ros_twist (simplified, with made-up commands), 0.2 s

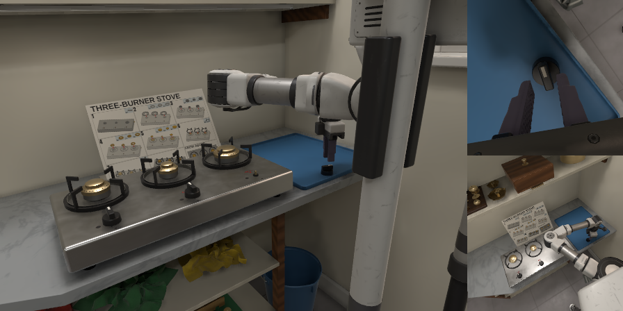R 569 -206 886, 0 0 -100, -92 39 0, 27. Base. Camera -146 518 1269, 83 -44 -35, -48 -87 -6

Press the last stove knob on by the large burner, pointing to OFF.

twist: {linear: {x: 0.003, y: 0.001, z: -0.007}, angular: {x: -0.01, y: -0.02, z: 0.01}}
gripper: {position: 0.027}
cmd_vel: {linear: {x: 0.000, y: 0.000}, angular: {z: 0.00}}
